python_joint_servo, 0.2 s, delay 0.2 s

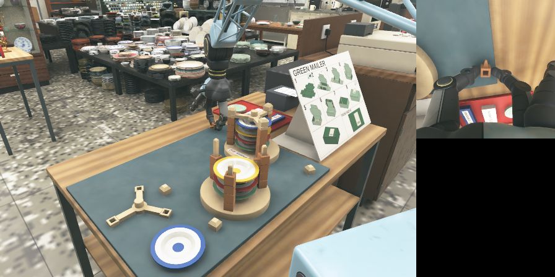R joints -3 69 -8 58 10 51 -17, 950 -1 40, 5 1 -100, 98 20 5, 21, tips 0 -24 176, 30 125 157, 0 21 178, -30 125 156. Torso joints 535. Camera 54 342 480, 83 -29 -47, -33 -94 0
arm.servo_j([-0.061, 1.202, -0.137, 1.011, 0.174, 0.889, -0.294])
arm.gripper.move(0.021)
arm.move_thumb(0.000, -0.024, 0.176)
arm.move_index(0.030, 0.125, 0.157)
arm.move_middle(0.000, 0.021, 0.178)
arm.move_ring(-0.030, 0.125, 0.156)
torso.move(0.535)

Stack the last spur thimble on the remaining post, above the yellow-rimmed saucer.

arm.servo_j([-0.061, 1.199, -0.137, 1.013, 0.174, 0.889, -0.294])
arm.gripper.move(0.002)
arm.move_thumb(0.000, -0.008, 0.170)
arm.move_index(0.030, 0.118, 0.163)
arm.move_middle(0.000, -0.002, 0.169)
arm.move_ring(-0.030, 0.117, 0.164)
